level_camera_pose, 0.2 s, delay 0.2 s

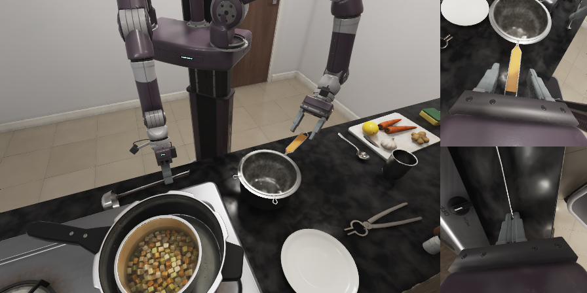R -185 652 493, 14 87 -48, -33 50 80, 3. L 289 520 597, -47 70 -54, -74 2 67, 60. Camera 672, 0 70 71, 100 0 0
R454663373514587452467550580003 L572630399453570446426502567060

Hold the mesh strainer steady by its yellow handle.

R454659374514587453467549580000
